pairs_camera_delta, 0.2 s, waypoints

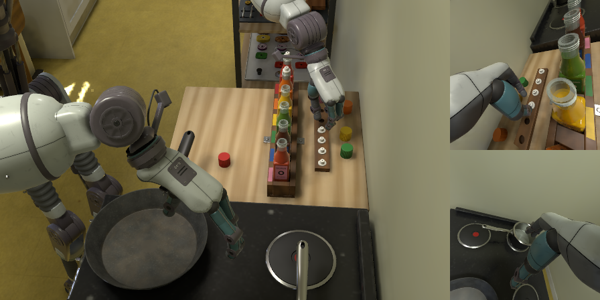R -41 132 943, 6 70 71, 83 36 -42, 119, tips 21 -14 152, 30 130 154, 6 130 155. L 275 -86 1507, 5 71 71, -56 -57 61, 13, tips 21 -35 153, 23 -82 155, 8 -54 93. Base. Camera 1084, -5 -70 -71

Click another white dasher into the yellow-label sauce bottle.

R: position x=-1 y=+0 z=+1 index index_x=+0 index_y=+0 index_z=+0 middle middle_x=+0 middle_y=+0 middle_z=+0 | L: position x=-2 y=+1 z=+1 rotation rx=+0.0 ry=+0.1 rz=-0.1 grip=-1 thumb thumb_x=+0 thumb_y=+0 thumb_z=+0 index index_x=-1 index_y=+0 index_z=+0 middle middle_x=+0 middle_y=+0 middle_z=-1 | base forward=+0 left=+0 turn_left=+0.0
